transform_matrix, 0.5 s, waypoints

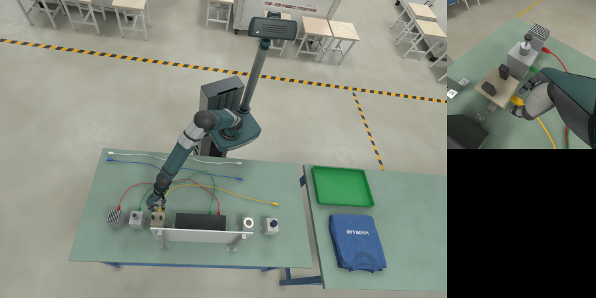R 284 -552 901, 46 17 -87, -40 -84 -37, 19, tips 15 26 124, 15 76 125, 7 43 70. Base. Camera 703 -593 2248, -39 35 -85, 48 87 14
matrix: 0.792 -0.402 0.459 0.284 -0.522 -0.836 0.168 -0.552 0.316 -0.373 -0.873 0.901; gripper: 0.019; thumb: 0.015 0.026 0.124; index: 0.015 0.076 0.125; middle: 0.007 0.043 0.070
base: 0.000 0.000 0.000

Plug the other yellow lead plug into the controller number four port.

matrix: 0.803 -0.389 0.451 0.270 -0.502 -0.849 0.163 -0.557 0.319 -0.357 -0.878 0.937; gripper: 0.017; thumb: 0.015 0.024 0.124; index: 0.015 0.069 0.125; middle: 0.006 0.043 0.073
